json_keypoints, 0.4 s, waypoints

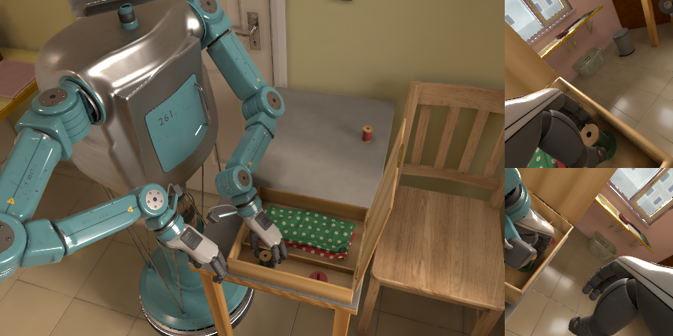R 361 -251 143, 0 0 -100, 100 0 0, 40, tips 15 19 125, 21 74 125, 4 75 126. L 427 -112 44, -1 -13 -99, -100 6 0, 29, tips 15 -23 125, 21 -68 126, 4 -67 125. Base. Camera 773 -624 993, -40 58 -71, 86 51 -7
{"right": {"points": [361.5, -251.7, 262.5, 331.4, -251.2, 142.5, 391.5, -251.3, 142.5], "thumb": [15.4, 19.3, 124.6], "index": [21.4, 74.2, 125.4], "middle": [4.4, 74.5, 125.5]}, "left": {"points": [427.9, -96.5, 162.6, 402.6, -110.3, 43.6, 451.4, -113.1, 43.6], "thumb": [14.6, -23.5, 124.8], "index": [21.1, -67.6, 126.4], "middle": [3.7, -67.0, 125.2]}, "base": [0.0, 0.0, 0.000]}

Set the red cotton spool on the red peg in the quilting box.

{"right": {"points": [361.5, -251.8, 262.6, 331.5, -251.3, 142.6, 391.5, -251.3, 142.6], "thumb": [15.5, 19.1, 124.6], "index": [21.3, 73.8, 125.3], "middle": [4.4, 74.6, 125.5]}, "left": {"points": [427.9, -96.5, 162.8, 396.2, -109.9, 43.7, 457.9, -113.5, 43.7], "thumb": [15.5, -18.6, 124.8], "index": [21.1, -75.3, 125.7], "middle": [3.7, -75.0, 125.2]}}
